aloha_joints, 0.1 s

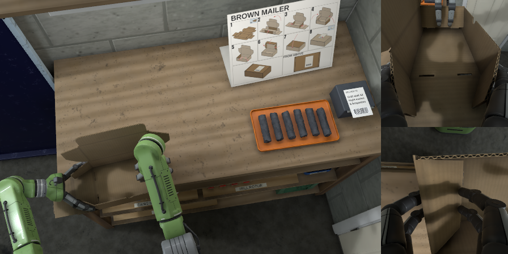R joints -9 3 64 40 53 -136 -33, 557 -108 862, 0 4 -100, -7 100 4, 50, tips 19 -35 146, 18 31 146, -18 32 146, -18 -35 147. L joints 18 6 55 22 104 -126 30, 547 122 850, 2 -88 -47, -100 -3 0, 126, tips 19 84 141, 18 -84 141, -18 -78 144, -18 78 144. Torso joints 673. Base. Camera 180 -190 2204, 37 -5 -93, -15 -99 -1
[0.309, 0.113, 0.955, 0.379, 1.816, -2.191, 0.523, 1.00, 0.019, 0.084, 0.141, 0.018, -0.084, 0.141, -0.018, -0.078, 0.144, -0.018, 0.078, 0.144, -0.163, 0.061, 1.113, 0.697, 0.933, -2.371, -0.578, 0.40, 0.019, -0.035, 0.146, 0.018, 0.031, 0.146, -0.018, 0.032, 0.146, -0.018, -0.035, 0.147, 0.673, 0.000, 0.000, 0.000]

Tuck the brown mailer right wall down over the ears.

[0.307, 0.110, 0.956, 0.382, 1.813, -2.186, 0.522, 1.00, 0.018, 0.081, 0.143, 0.018, -0.080, 0.143, -0.018, -0.079, 0.144, -0.018, 0.079, 0.143, -0.163, 0.060, 1.110, 0.697, 0.937, -2.366, -0.579, 0.13, 0.018, -0.019, 0.142, 0.018, 0.013, 0.141, -0.018, 0.012, 0.141, -0.018, -0.012, 0.141, 0.672, 0.000, 0.000, 0.000]
